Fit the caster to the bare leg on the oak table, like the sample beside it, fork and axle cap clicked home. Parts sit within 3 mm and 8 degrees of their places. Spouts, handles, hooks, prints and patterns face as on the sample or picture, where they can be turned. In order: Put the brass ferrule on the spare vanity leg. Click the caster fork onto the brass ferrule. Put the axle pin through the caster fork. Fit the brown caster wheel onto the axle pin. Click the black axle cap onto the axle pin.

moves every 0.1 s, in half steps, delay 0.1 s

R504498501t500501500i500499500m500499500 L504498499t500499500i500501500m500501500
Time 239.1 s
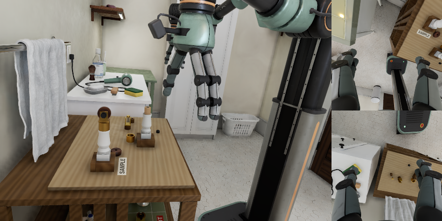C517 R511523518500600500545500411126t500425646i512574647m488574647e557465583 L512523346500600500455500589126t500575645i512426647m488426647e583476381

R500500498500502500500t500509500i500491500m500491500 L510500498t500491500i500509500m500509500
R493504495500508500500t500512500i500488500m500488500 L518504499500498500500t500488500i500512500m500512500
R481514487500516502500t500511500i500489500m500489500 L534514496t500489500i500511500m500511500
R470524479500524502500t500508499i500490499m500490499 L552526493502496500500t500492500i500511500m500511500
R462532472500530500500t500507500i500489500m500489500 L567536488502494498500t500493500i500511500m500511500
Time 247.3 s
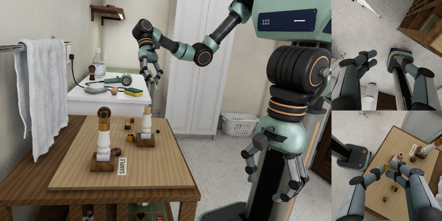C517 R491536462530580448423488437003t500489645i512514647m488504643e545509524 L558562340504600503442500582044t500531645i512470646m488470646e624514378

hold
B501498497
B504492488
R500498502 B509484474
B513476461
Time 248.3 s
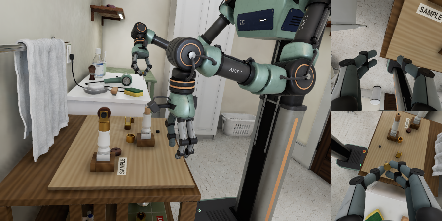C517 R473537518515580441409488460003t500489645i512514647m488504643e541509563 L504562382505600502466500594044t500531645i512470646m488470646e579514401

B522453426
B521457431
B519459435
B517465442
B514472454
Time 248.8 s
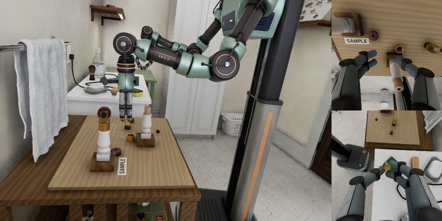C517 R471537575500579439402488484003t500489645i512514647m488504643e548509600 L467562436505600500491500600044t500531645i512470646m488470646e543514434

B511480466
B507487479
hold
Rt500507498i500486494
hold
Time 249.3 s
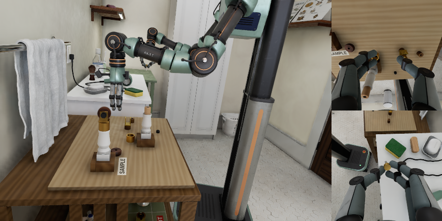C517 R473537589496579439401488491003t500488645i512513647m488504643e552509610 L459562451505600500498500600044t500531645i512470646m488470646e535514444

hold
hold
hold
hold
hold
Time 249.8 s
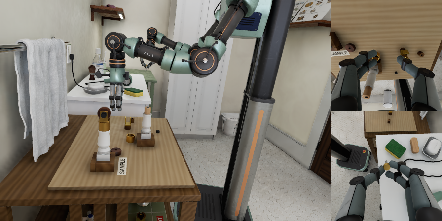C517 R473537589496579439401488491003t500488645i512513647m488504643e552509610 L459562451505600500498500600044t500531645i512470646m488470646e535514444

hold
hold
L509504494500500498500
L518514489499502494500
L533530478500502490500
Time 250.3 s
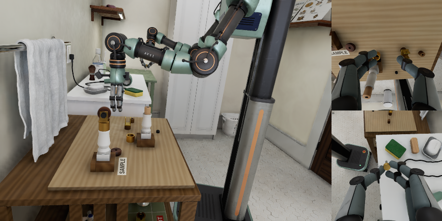C517 R473536589496579439401488491003t500488645i512513647m488504643e552509610 L461564449507600500499500600044t500531645i512470646m488470646e536514443

L545542469500502488500
L552548464499504484500
L549546465499504484500
L536534475500502488500
L523520484501502492500
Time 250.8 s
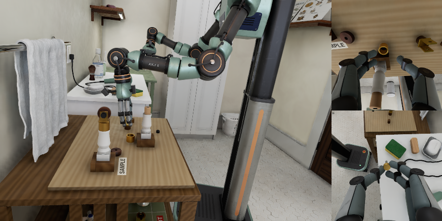C517 R473536589496580440401488491003t500488645i512513647m488504643e552509610 L473576441520598500501500600044t500531645i512470646m488470646e541515439

L509508492
hold
L502498502
hold
L502500500
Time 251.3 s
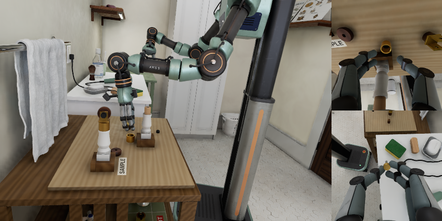C517 R473536589496579439401488491003t500488645i512513647m488504643e552509610 L474577440522598500502500600044t500531645i512470646m488470646e541515438

L502508500
L502520500
L502534500500500498500
L502542500
L502536500
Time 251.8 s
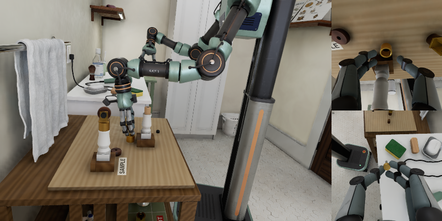C517 R473536589496580440401488491003t500488645i512513647m488504643e552509610 L474583440523597500502500600044t500531645i512470646m488470646e540515440

L504526499
L502512500
hold
hold
hold
L502500500t500495500i500505500m500505500
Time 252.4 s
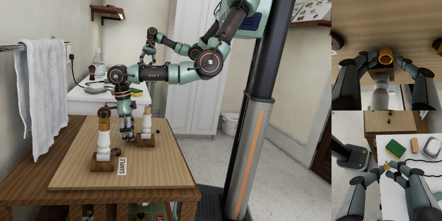C517 R473536589496579439401488491003t500488645i512513647m488504643e552509610 L474588440523597500502500600044t500531645i512470646m488470646e539515441

L502502500
Lt500495500
Lt500495500i500505500m500505500
L502498500t500495500i500504500m500504500
Lt500495500i500504500m500504500
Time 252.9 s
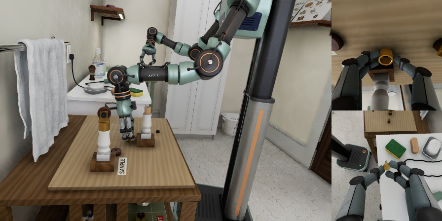C517 R473536589496579439401488491003t500488645i512513647m488504643e552509610 L474588440523597500502500600030t500524645i512477646m488477646e539515441

Lt500495500i500504500m500504500
Lt500495500i500504500m500504500
Lt500501500i500499500m500501500
Lt500494498i500504499m500504499
Lt500489495i500508497m500508497
L502488500t500484494i500512496m500511496
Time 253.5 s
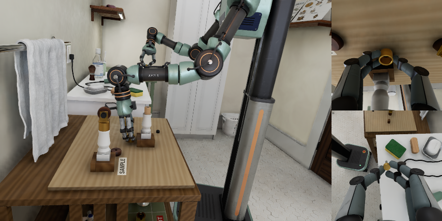C517 R473536589496579439401488491003t500488645i512513647m488504643e552509610 L474588440523597500502500600024t500521645i512479647m488480647e539515441

L502476500
L500466498500504502500m500511497
L496460499501510504500
L487452498501518506500
L483440495503524508500m500511496
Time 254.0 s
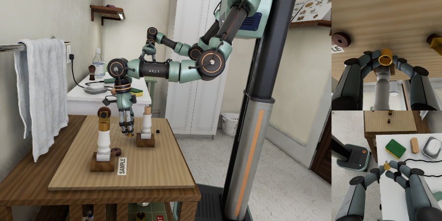C517 R473536589496579439401488491003t500488645i512513647m488504643e552509610 L473579440520598498510500600022t500519645i512480646m488480646e540515439

L484430493504528509500
L491424494504532511500
L501422494504532511500
L513426494504528509500
L524430496503528508500
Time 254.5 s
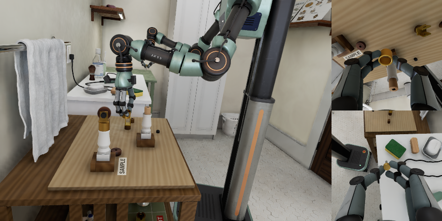C517 R473536589496579439401488491003t500488645i512513647m488504643e552509610 L471559438509600497537499593022t500519645i512480646m488480646e544513431

L534438498503526508500
L544446498503526508500
L553454499505526505500
L557464500503524506500
L557476500503520506500
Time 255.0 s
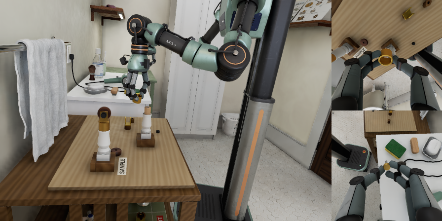C517 R473536589496579439401488491003t500488645i512513647m488504643e552509610 L482546438502600499559500581022t500519645i512480646m488480646e555507415

L545490502503516504500
L529500501502510502500
L514502501
hold
hold
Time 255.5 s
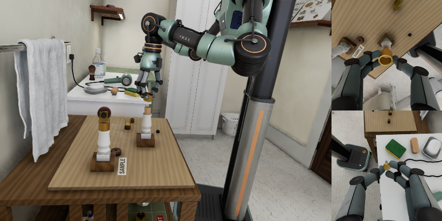C517 R473536589496580440401488491003t500488645i512513647m488504643e551509609 L489545438500600500565500576022t500519645i512480646m488480646e561501407

hold
L502498502500504500500
L502498500498510500500
L502498500496520501500
L502498500496526499500
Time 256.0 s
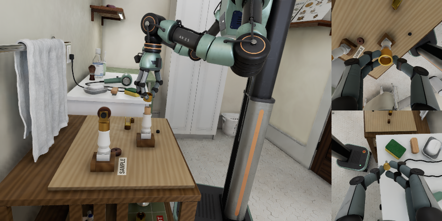C517 R473536589496580440401488491003t500488645i512513647m488504643e552509609 L489545438500600499571501570022t500519645i512480646m488480646e561503408

L504500501496530499500
L504500501494534499500
L504500499494536499500
L502500500494536501500
L504500499494534499500
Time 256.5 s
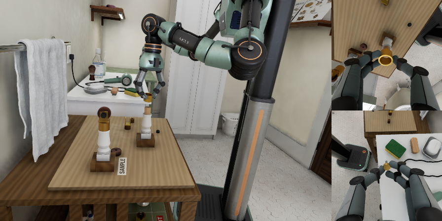C517 R473536589496580440401488491003t500488645i512513647m488504643e552509609 L489546438499600494590504544022t500519645i512480646m488480646e561506412

L504500499492536499500
L502500502494534499500
L504500501494534499500
L504500499494534499500
L504500499494536499500
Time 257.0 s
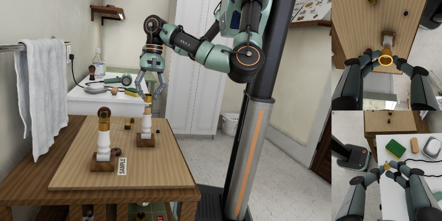C517 R473536589496580440401488491003t500488645i512513647m488504643e552509609 L490546438497599488599504512022t500519645i512480646m488480646e562509416

L504498499494536501500
L504498499494536501500
L504500499494534499500
L504502499494534499500
L502500500494532499500
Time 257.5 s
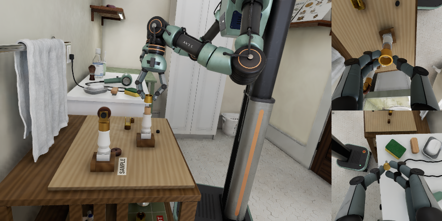C517 R473536589496580440401488491003t500488645i512513647m488504643e552509609 L490547438493598484597503478022t500519645i512480646m488480646e565510418

L502498500496528499500
L502498502496522501500
L504500499498512500500
L504498499500506500500
L502498500500502500500
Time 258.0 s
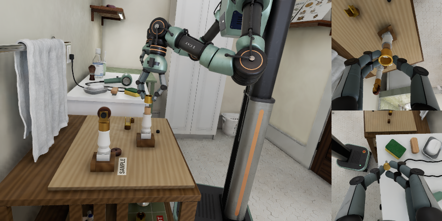C517 R473536589496579439401488491003t500488645i512513647m488504643e551509609 L490547438491598483592502461022t500519645i512480646m488480646e566511418

hold
hold
L502508498
L502518498
L504522497
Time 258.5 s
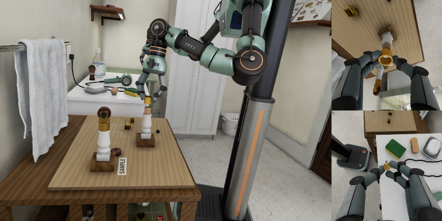C517 R473536589496580439401488491003t500488645i512513647m488504643e551509609 L490549438491598483592502462022t500519645i512480646m488480646e567511419

L502520500
L502516500
L502510500
L502508500
hold
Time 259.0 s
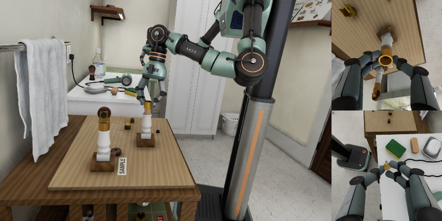C517 R473536589496579439401488491003t500488645i512513647m488504643e551509609 L490553438490598482592502461022t500519645i512480646m488481646e568512421

hold
L502500500t500490497i500509498m500508498
L502498500t500497499i500503499m500503499
Lt500501500i500499500m500499500
L502500500t500502500i500498500m500498500
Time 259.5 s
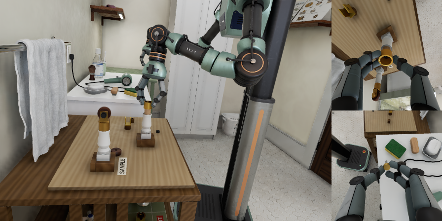C517 R473537589496579439401488491003t500488645i512513647m488504643e551509609 L490553438491598482592502461024t500521645i512479646m488480646e568512421

L502510500504500497500t500503500i500497500m500497500
L502526498508500497500t500504500i500496500m500496500
L499548496513500494500t500513500i500488500m500486500
L499568496517500491500t500520500i500480500m500480500
L498578498519500491500t500520500i500481500m500481500
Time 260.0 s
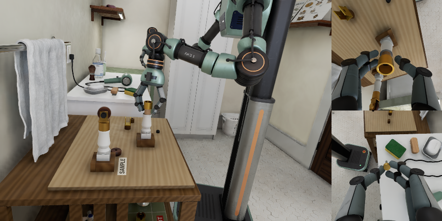C517 R473536589496580440401488491003t500488645i512513647m488504643e551509609 L490563437496600491592501462048t500533645i512468646m488467646e568512420

L498574498517500491500m500487500
L500558498511500494500
L502542500i500497500
L504532501
L508538499500500500500
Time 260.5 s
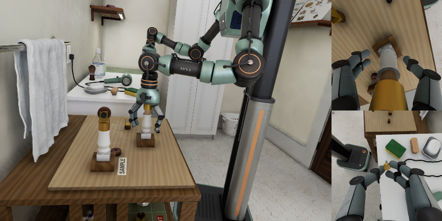C517 R473536589496579439401487491003t500488645i512513647m488504643e551509609 L489577438500600500592500461074t500546645i512455646m488455646e567514423

L506542497
L504540497
L504534499
L508536499
hold
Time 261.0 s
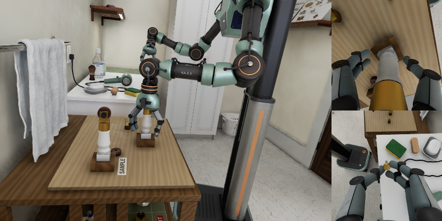C517 R474536589495579439401487491003t500488645i512513647m488504643e551509609 L488580438498600500592502461074t500546645i512455646m488455646e567514425

L508536497
hold
hold
L508524497t500495500i500504500m500505500
L508506497t500488500i500512500m500512500
L506474497t500488500i500512500m500512500
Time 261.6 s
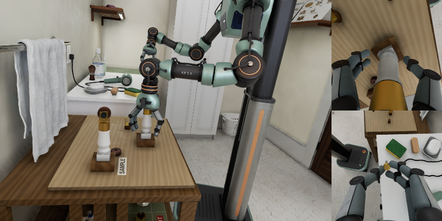C517 R474537589495579439401487491003t500488645i512513647m488504643e551509609 L489580438499600501592501461070t500544645i512456646m488457646e567514424

L506436497t500489500i500512500m500511500
L506404499t500492499i500506500
L508394501t500498500i500502500m500502500
L504402501t500492498i500507499m500507499
L500420502t500482495i500515497m500515497
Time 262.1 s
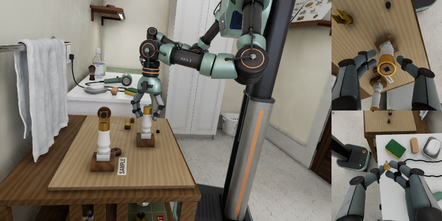C517 R473536589496580440401488491003t500488645i512513647m488504643e551509610 L489562437500600500592500461045t500531645i512469647m488469646e566509415

L496446513502494500500t500501500i500501500m500501500
Rt500508496i500488495 L495470527504488499500t500507502i500496501m500496501
L490496548504482499500
L481512564502476502500
L470528572502472502500
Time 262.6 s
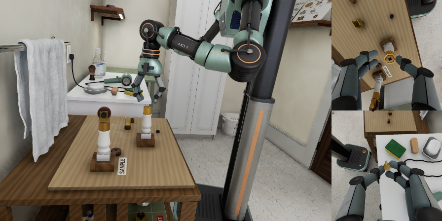C517 R473536589496580440401488491003t500488645i512513647m488504643e551509609 L487551445500600502596501472042t500530645i512471646m488471646e560513422

L461540578502468500500
L453554576500466500500
L449560566498466500500
L449560554498468498500
L452554539496474499500
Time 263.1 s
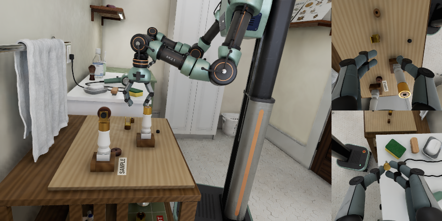C517 R473536589496580440401488491003t500488645i512513647m488504643e552509609 L474564465500600503600500502043t500531645i512471647m488471646e551521453

L464540525496482501500
L478526514498488502500
L491510504
hold
L502498498500500500500
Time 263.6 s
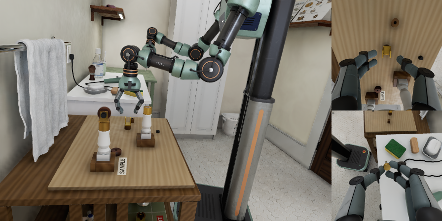C517 R473536589496579439401488491003t500488645i512513647m488504643e552509610 L466573470500600500599500515043t500531645i512471647m488471646e546520459

hold
hold
L504508497
L504520497500498500500
L503532495
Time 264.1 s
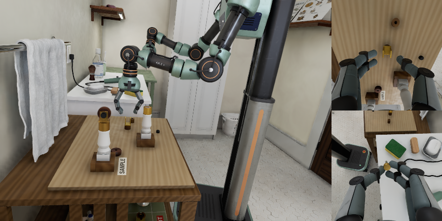C517 R473536589496579439401488491003t500488645i512513647m488504643e552509610 L467574469500600500599500515043t500531645i512471647m488471646e546520459

L503540495
L504542497
L502536500
L502526500
L502518500
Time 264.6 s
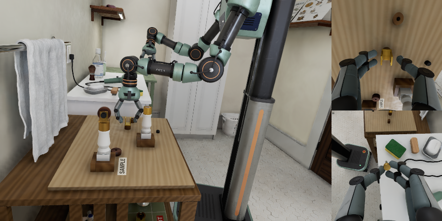C517 R473536589496579439401488491003t500488645i512513647m488504643e552509610 L467584469501600500599499516043t500531645i512471647m488471646e546520459

L502508500
hold
hold
L502500500500500502500t500496500i500504500m500504500
L502504500t500495500i500505500m500505500
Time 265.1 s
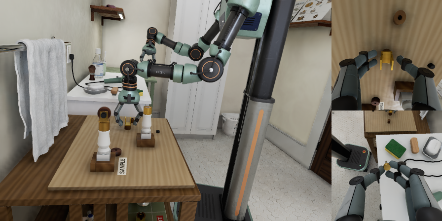C517 R473536589496579439401488491003t500488645i512513647m488504643e552509610 L467587469500600500599500516042t500530645i512471647m488471646e546520459

Li500505500
Lt500495500i500505500m500505500
Lt500495500i500505500m500505500
Lt500495500i500505500
Lt500495500i500505500m500505500
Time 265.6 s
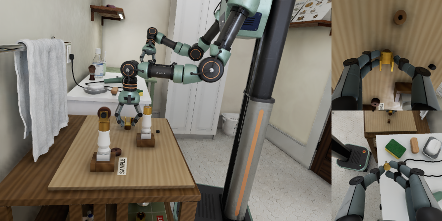C517 R473536589496579439401488491003t500488645i512513647m488504643e552509610 L467587469500600500599500516026t500522645i512479647m488479646e546520459

Lt500495500i500505500m500505500
Lt500495500i500505500
Lt500499500i500501500m500501500
L502496500t500494498i500504499m500504499
L502486500t500489496i500508497m500507497
L502474500500502500500t500486494i500510496m500510496
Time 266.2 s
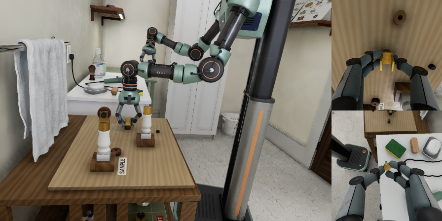C517 R473536589496579439401488491003t500488645i512513647m488504643e552509610 L467587469500600500599500516021t500520646i512481647m488481647e546520459

L502466498500504500500t500488495
L501464496500508500500t500487495i500511496m500510497
Rt500507497i500487494 L503468493500516500500
L503472493498522500500
L504472489498528500500
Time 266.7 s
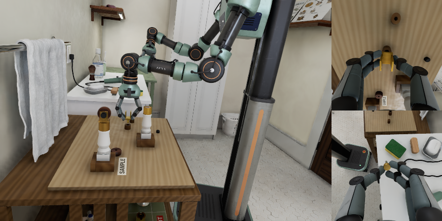C517 R473536589496579439401488491003t500488645i512513647m488504643e552509610 L467578468500600500600500506020t500519645i512482647m488482646e547520458

L506470487500530502500
L507466484500534502500
L509464482500536500500
L511464480500538500500
L510464478498538500500
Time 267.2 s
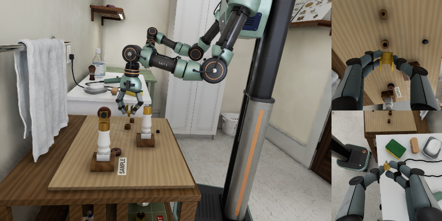C517 R473536589496579439401488491004t500488645i512513646m488504643e552509610 L469570464499600500597501475020t500519645i512482647m488482646e548520453

L513464479498536500500
L514464477500536500500
L516464475500538500500
L517464472500538500500
L519466472500538500500
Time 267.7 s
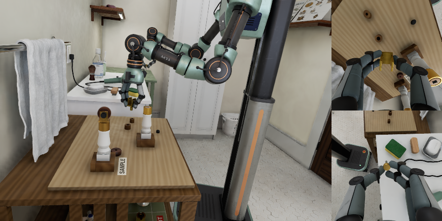C517 R473536589496579439401488491004t500488645i512513646m488504643e552509610 L472560458498600500582502442020t500519645i512482647m488482646e550519445

L521466472500538500500
L523466469500536500500
L525466467500538498500
L527470467500538498500
L528470464500538498500
